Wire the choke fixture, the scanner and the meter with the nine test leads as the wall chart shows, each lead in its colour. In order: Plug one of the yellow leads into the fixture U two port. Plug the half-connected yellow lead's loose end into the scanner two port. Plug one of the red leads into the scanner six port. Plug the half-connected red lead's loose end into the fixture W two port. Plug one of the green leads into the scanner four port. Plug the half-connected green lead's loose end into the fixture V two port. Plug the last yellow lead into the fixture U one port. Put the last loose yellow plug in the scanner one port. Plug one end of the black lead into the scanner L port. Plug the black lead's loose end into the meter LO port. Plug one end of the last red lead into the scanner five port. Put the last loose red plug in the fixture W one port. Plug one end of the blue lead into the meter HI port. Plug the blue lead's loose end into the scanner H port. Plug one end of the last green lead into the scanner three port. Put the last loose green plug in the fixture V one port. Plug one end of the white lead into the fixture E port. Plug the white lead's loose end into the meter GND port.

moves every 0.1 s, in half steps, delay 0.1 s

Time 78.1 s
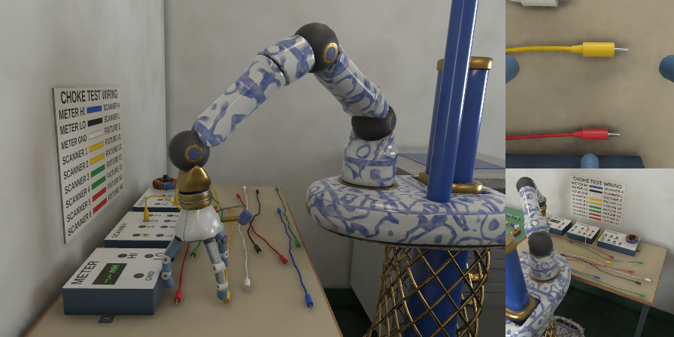C512 R476594421512599500453506412120t500432646i558534647m441534647e526482450

R500514500
R504506502
R508502502
R513500500e513494493
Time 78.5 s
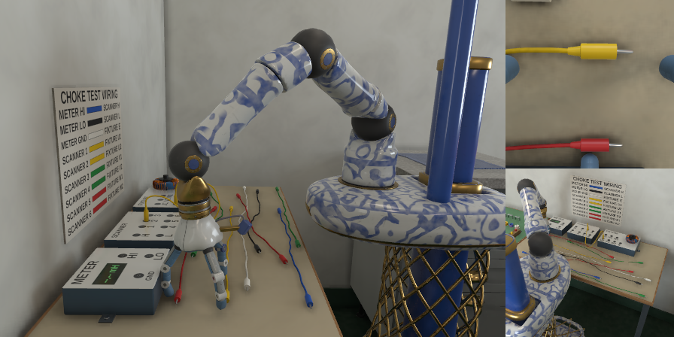C512 R476597421512599500453506412120t500432646i558534647m441534647e526483450

R518498500
R521498502
R524498501
R524500501
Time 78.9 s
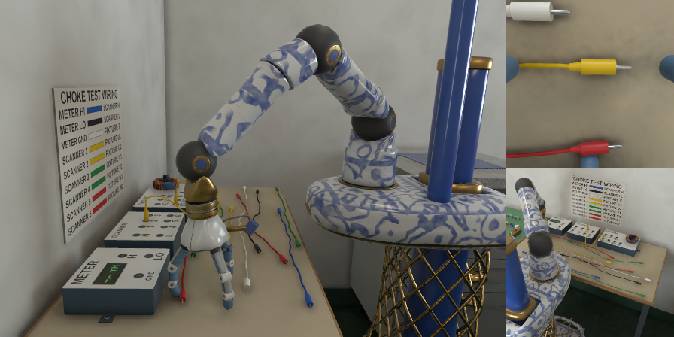C512 R480597421512599500453505412120t500432646i558534647m441534646e529480449

R520500501
R513500500
R508500502
R502498501
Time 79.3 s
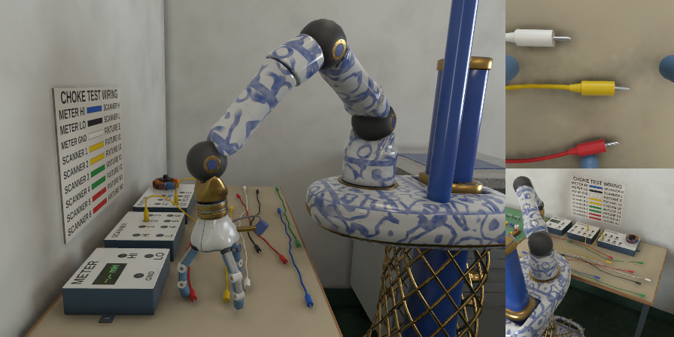C512 R484597421512599500453506412120t500432646i558534647m441534646e531479449

R496494500
R493488501
R493482501
R496478500
